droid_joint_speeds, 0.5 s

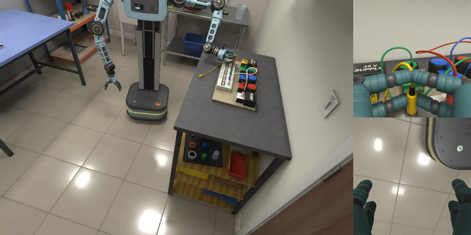R joints 19 30 -102 47 -137 19 150, 203 -291 449, 0 0 -100, 0 100 0, 112, tips 19 -66 131, 19 66 131, -19 66 131, -19 -66 131. L joints 39 93 -90 105 -20 -82 -130, 373 673 950, 47 88 -3, 88 -47 0, 0, tips 19 4 107, 19 -6 107, -19 -11 107, -19 11 108. Torso joints 714. Base. Camera 1633 246 1612, -70 4 -72, -4 99 9

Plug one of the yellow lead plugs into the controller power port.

[0.00, 0.00, 0.00, 0.00, 0.00, 0.00, 0.00, 0.00, 0.000, 0.000, 0.000, 0.000, 0.000, 0.000, 0.000, 0.000, 0.000, 0.000, 0.000, 0.000, -0.02, -0.06, -0.02, -0.06, -0.01, -0.01, 0.04, 1.00, 0.000, 0.000, 0.000, 0.000, 0.000, 0.000, 0.000, 0.000, 0.000, 0.000, 0.000, 0.000, 0.000, 0.000, 0.000, 0.000]
